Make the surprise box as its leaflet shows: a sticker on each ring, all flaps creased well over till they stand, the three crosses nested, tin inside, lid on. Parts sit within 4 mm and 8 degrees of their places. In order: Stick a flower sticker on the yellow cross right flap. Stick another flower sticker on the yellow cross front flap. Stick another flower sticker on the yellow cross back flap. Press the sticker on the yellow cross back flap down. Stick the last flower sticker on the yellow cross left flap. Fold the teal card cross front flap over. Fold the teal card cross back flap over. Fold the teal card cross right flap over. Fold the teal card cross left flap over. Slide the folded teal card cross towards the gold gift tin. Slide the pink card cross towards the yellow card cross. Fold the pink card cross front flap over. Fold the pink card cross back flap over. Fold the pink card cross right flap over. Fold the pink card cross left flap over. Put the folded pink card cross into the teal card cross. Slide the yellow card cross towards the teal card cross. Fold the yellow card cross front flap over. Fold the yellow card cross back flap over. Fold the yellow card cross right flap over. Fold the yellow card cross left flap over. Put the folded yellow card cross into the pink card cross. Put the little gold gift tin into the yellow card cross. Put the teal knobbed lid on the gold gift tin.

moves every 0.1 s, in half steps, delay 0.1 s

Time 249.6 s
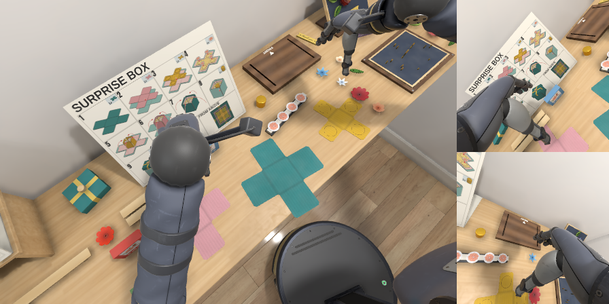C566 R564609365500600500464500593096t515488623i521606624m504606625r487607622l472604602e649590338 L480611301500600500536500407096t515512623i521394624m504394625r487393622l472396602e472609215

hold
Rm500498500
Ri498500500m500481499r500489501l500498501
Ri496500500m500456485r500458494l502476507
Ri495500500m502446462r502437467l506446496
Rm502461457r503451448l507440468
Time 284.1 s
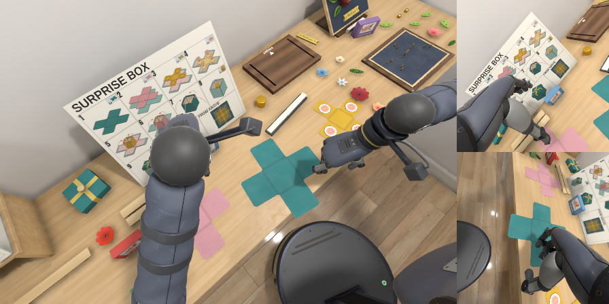C566 R566643297525597496404525488031t516515608i516579608m506543574r490540566l479539559e650609334 L480611301500600500536500407096t515512623i521394624m504394625r487393622l472396602e472609215

R488492471496482498500
R497496490
hold
R500500502500500500500
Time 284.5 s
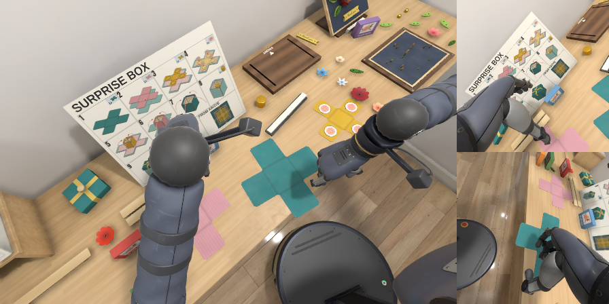C566 R563641291527596497406526476031t516515608i516579608m506543574r490540566l479539559e643607333 L480611301500600500536500407096t515512623i521394624m504394625r487393622l472396602e472609215

hold
R500500500
B500500501
B498500510
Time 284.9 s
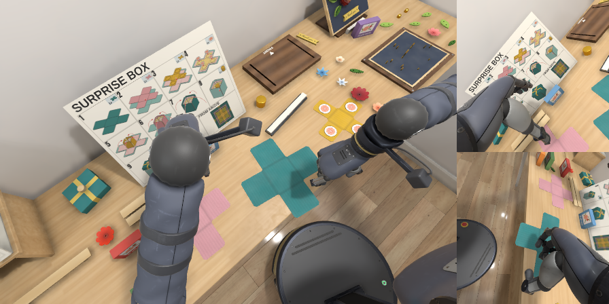C566 R563641292527596497406526476031t516515608i516579608m506543574r490540566l479539559e642607333 L480611301500600500536500407096t515512623i521394624m504394625r487393622l472396602e472609215

B496500526
L500498496 B494500544
R498498494 L497498492 B492500557
R498500496 L498500494 B490499562
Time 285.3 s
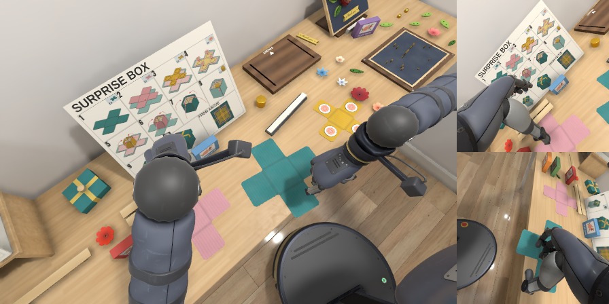C566 R558641285527596500409526468031t516515608i516579608m506543574r490540566l479539559e635607334 L473610287500600500545500410096t515512623i521394624m504394625r487393622l472396602e473609204

R500500498 B490499560
B492500551
B494500537
B497500521
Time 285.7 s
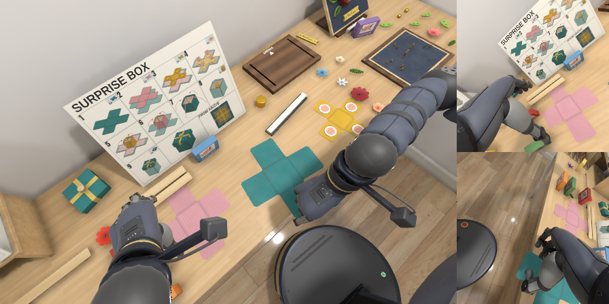C566 R548641271527596505416526452031t516515608i516579608m506543574r490540566l479539559e615607333 L465610258500600500559500420096t515512623i521394624m504394625r487393622l472396602e480609176

L500500506
R502500504
hold
hold
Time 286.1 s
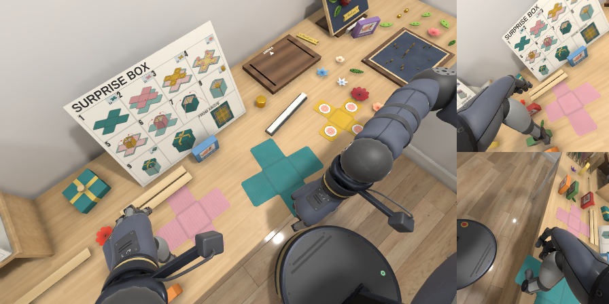C566 R548641270527596505417526450031t516515608i516579608m506543574r490540566l479539559e611607333 L464611255500600500561500421096t515512623i521394624m504394625r487393622l472396602e482609170

hold
hold
hold
hold
Lt517491502i501493497m500497500
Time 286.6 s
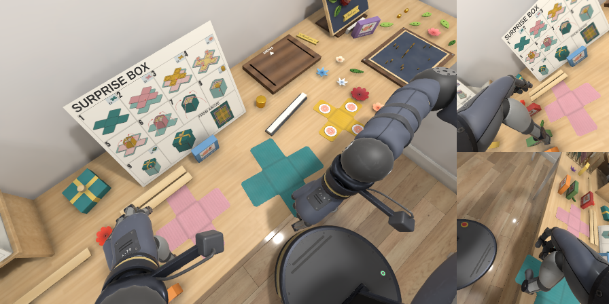C566 R548641270527596505417526451031t516515608i516579608m506543574r490540566l479539559e612607333 L465611256500600500561500421096t515512623i521394624m504394625r487393622l472396602e482609171

Lt548461497i502480490m500484497r499493498l499498499
Lt558431479i504471482m500471491r498479491l496494496
Lt535413459i505470476m500463482r497474486l492488490
Lt497423456m500472481r496474481l491486488
